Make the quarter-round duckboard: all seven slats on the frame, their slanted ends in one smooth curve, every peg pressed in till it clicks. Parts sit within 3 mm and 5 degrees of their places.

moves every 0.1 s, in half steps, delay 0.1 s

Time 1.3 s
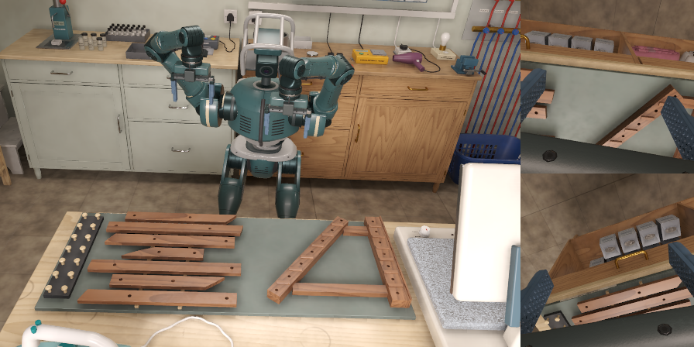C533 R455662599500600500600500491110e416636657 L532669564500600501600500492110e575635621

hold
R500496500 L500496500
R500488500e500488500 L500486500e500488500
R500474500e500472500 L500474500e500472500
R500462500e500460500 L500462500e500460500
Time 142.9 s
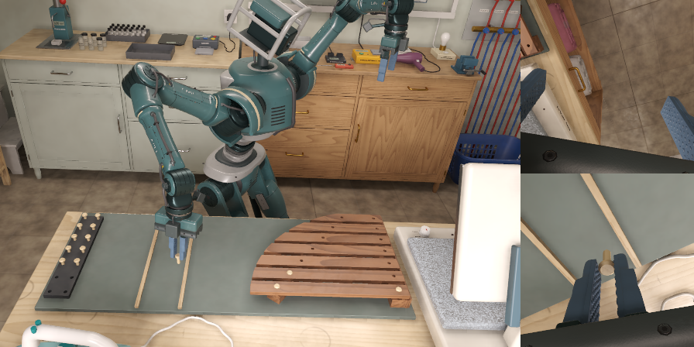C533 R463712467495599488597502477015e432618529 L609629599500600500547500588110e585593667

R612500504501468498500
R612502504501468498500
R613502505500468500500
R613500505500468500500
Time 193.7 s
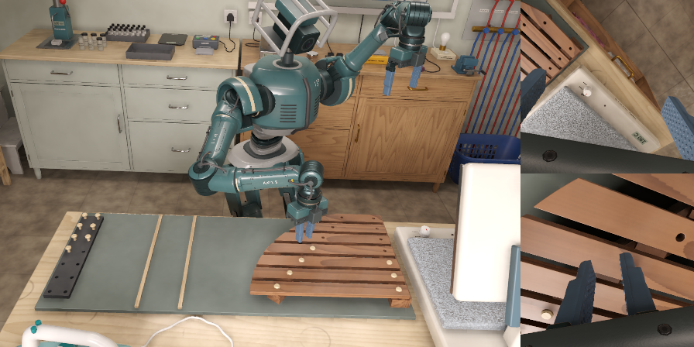C533 R543718499500600500585500553025e474680515 L613629567500600500580500560110e620593639

R391496493498532499500
R391500493498532499500
R390500494498532499500
R391500496500532500500
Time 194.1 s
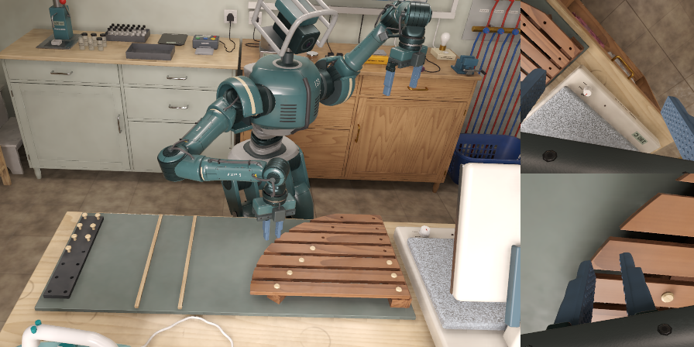C533 R520718498501600498595500532025e451674522 L613629567500600500580500560110e620593639

R393500494497532500500
R391500493497532500500
R391500493497532500500
R391500493499532502500
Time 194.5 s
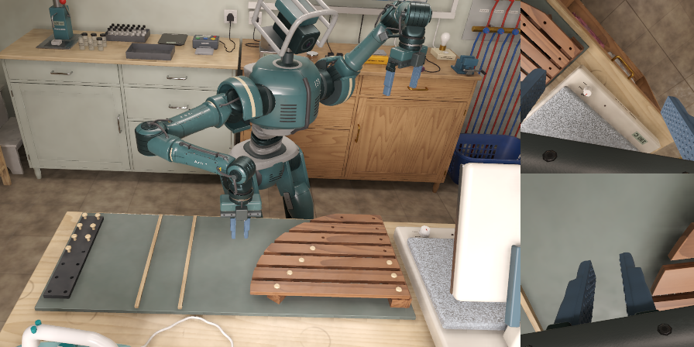C533 R496717497500600496600500509025e433662535 L613629567500600500580500560110e620593639

R391500493499532502500
R390500494497532500500
R390500494497530500500e470446563
R389500492497530500500
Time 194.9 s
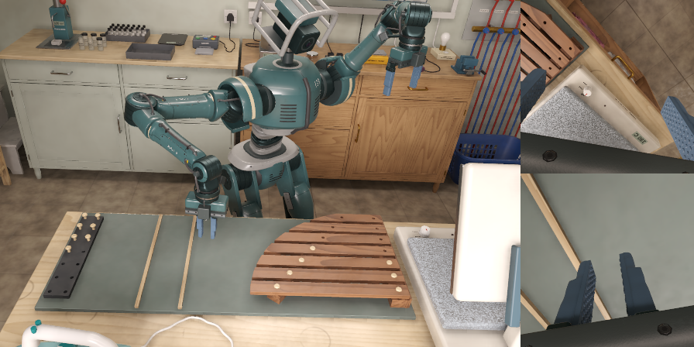C533 R473717495498600494599501485025e423647549 L613629567500600500580500560110e620593639

R389500492497532500500
R390502494499532502500
R390500494499532502500
R391500493499532502500
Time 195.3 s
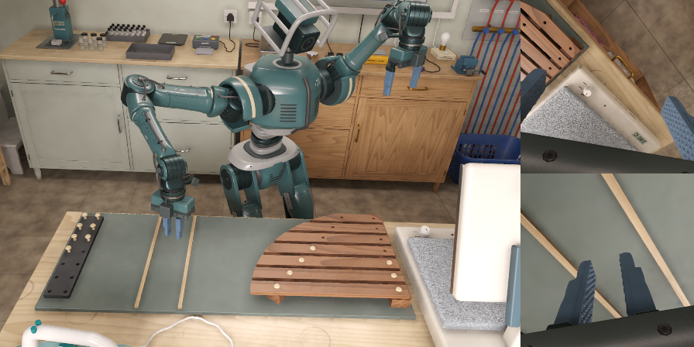C533 R450717494497600493593501463025e419638560 L613629567500600500580500560110e620593639

R391500493497532500500
R390500494496532502500
R390500494498532503500
R391502493499530502500
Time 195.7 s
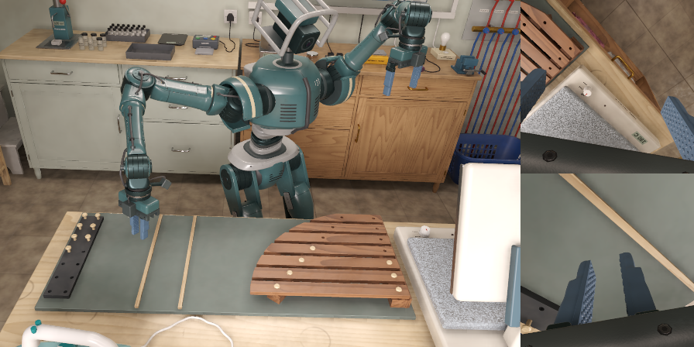C533 R426717493494600492582500442025e418635566 L613629567500600500580500560110e620593639

R391504493499530502500
R391510493498532503500
R393516494498532503500
R393522494498530503500
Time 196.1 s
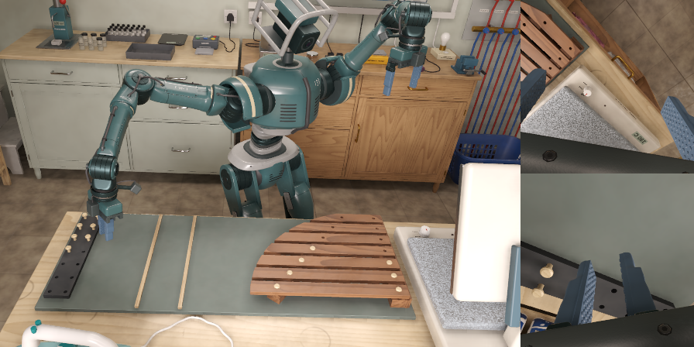C533 R403719492491599493566501425025e418636566 L613629568500600500580500560110e620593639

R398524493499528504500
R415524494500524503500
R434522496499520502500
R456516498499514502500
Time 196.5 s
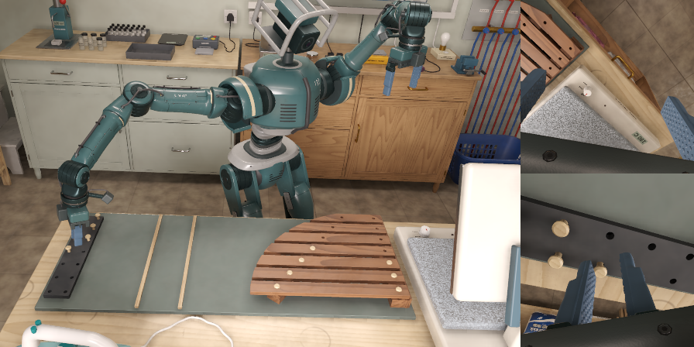C533 R383724491489599494550501414025e418643560 L613629567500600500580500560110e620593639

R471510498500508503500
R486504499
R493502499499502502500
hold
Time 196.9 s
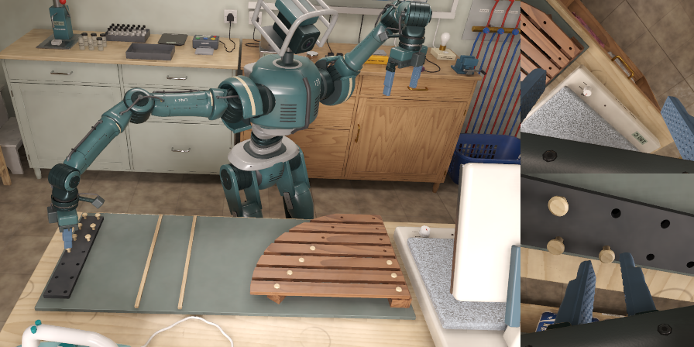C533 R378726490487599495546501411025e419647556 L613629567500600500580500560110e620593639

hold
hold
R501510498
R501518498
R501522498
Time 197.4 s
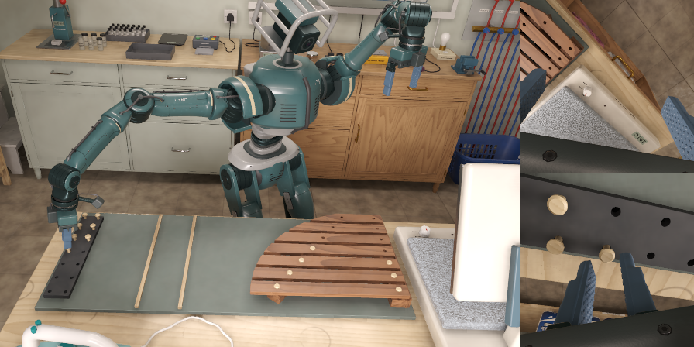C533 R378726490487599494545501411025e419647556 L613629567500600500580500560110e620593639

R500518500
R502512501
R502506501
R500502500
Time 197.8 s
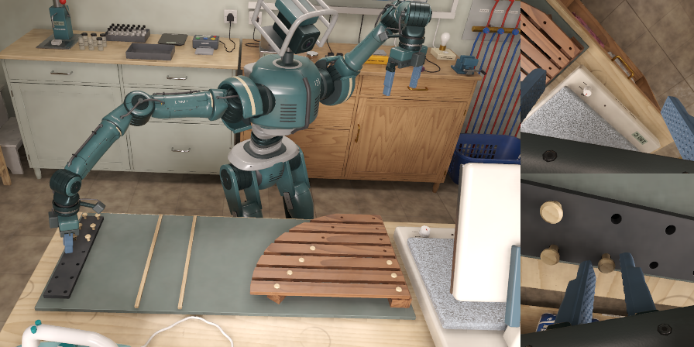C533 R378730490487599494545501411025e420648555 L613629567500600500580500560110e620593639

hold
hold
R500500500500500500475
hold
hold
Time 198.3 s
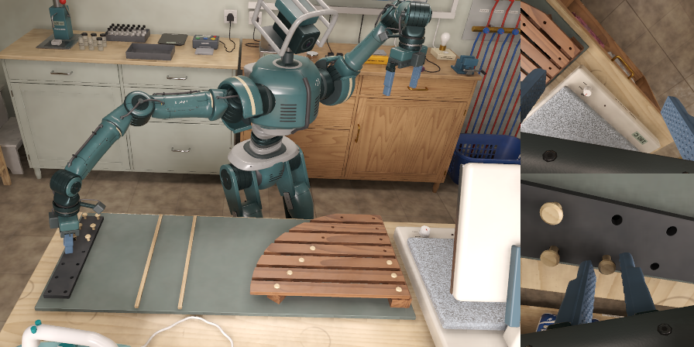C533 R378730490487599494545501411020e420648554 L613629567500600500580500560110e620593639

hold
hold
hold
R500488500
R500474500
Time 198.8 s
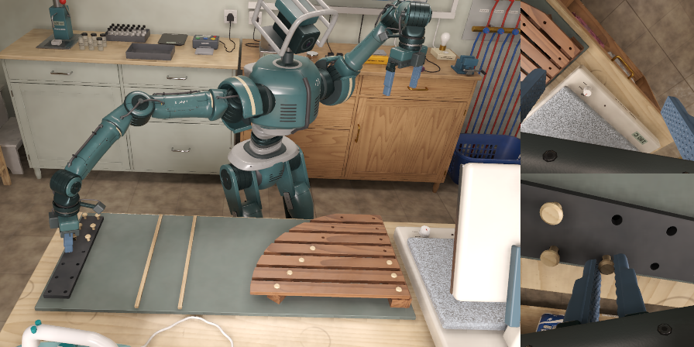C533 R378730490487599494545501411015e420648554 L613629567500600500580500560110e620593639

R500464500
R502460501
R519452502501494498500
R540444501501488498500
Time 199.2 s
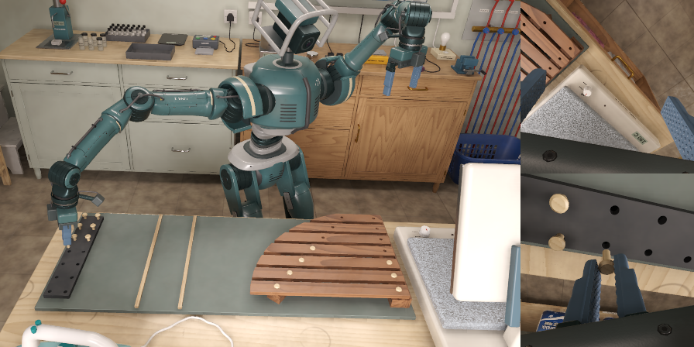C533 R378722490487599494546501411015e419646557 L613629567500600500580500560110e620593639

R569448503500480500500
R593462505500474500500
R607478503500470500500
R613490502501468498500
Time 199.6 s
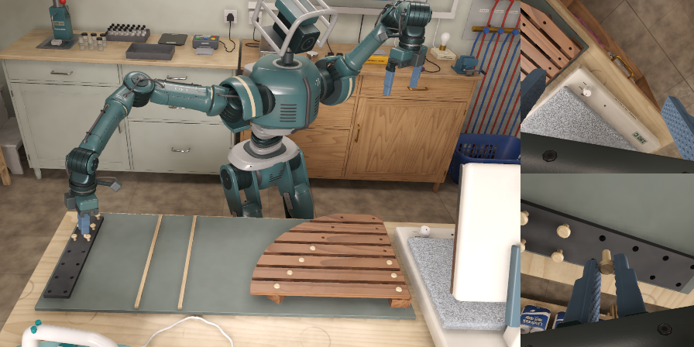C533 R394713491488599493559501419015e418637564 L613629568500600500580500560110e620593639

R613498502501468498500
R612500504501468498500
R612500504500468497500e499500504
R613500502500468497500
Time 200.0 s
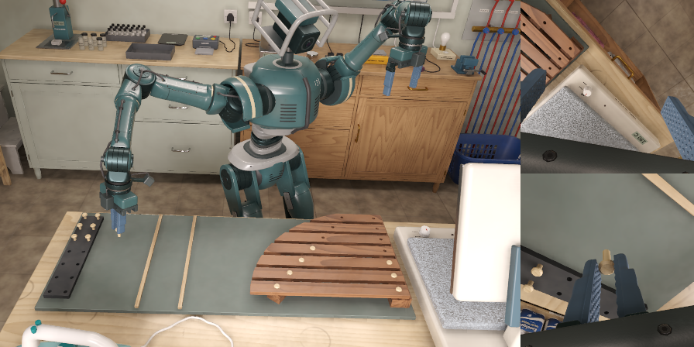C533 R418712491490599491576502436015e418633568 L613629567500600500580500560110e620593639

R614502504500466500500
R614502504500466500500
R612500504501468498500
R612500504501468498500
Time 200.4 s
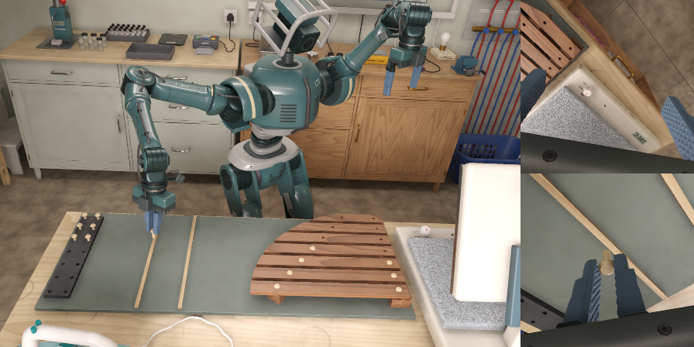C533 R442712492493599488590501456015e419634566 L613629567500600500580500560110e620593639

R613502502500468500500
R613502502500468500500
R612500504500468500500
R612500504501468498500
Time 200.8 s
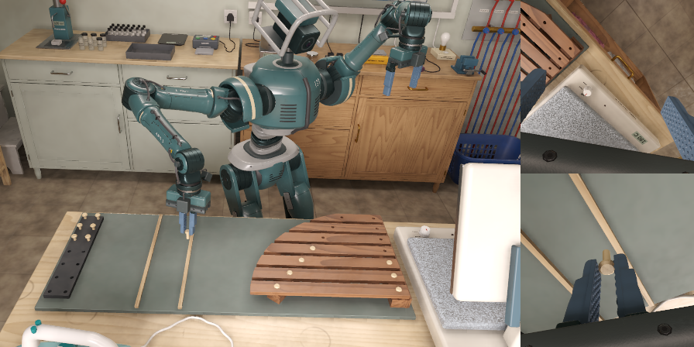C533 R466712493496599487598501478015e420639557 L613629567500600500580500560110e620593639

R613500505501468498500
R613500505498468499500
R612500504498468499500
R612500504500468500500
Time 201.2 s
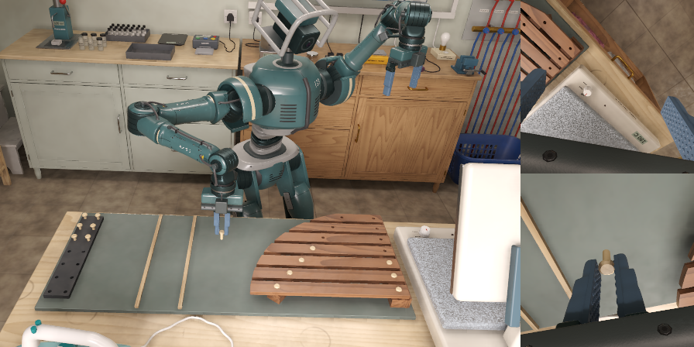C533 R490712494500599487600501502015e426651544 L613629567500600500580500560110e620593639

R614500504500468500500
R613502505500466500500e582574435
R613500505500466500500
R613500505500468500500
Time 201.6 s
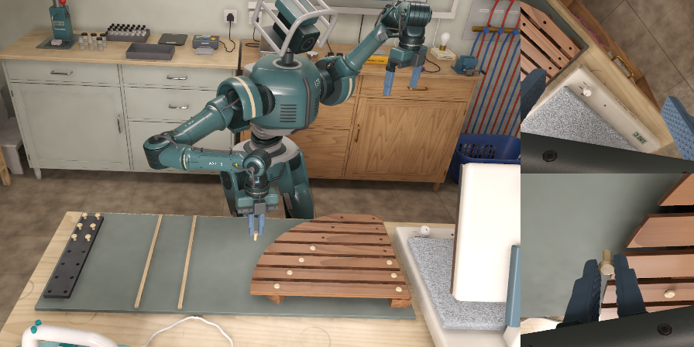C533 R514712494503599488597501526015e440669529 L613629567500600500580500560110e620593639

R613502505498468499500
R613502505498468499500
R612500504500468500500
R613500505501468498500
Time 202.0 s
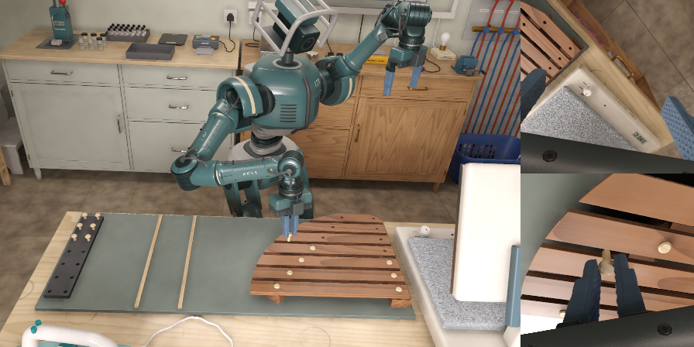C533 R538713496506599489588500548015e461679519 L613629567500600500580500560110e620593639

R613500505500468497500
R612500507498468499500
R610500506498468499500e599492491
R612502504498468499500
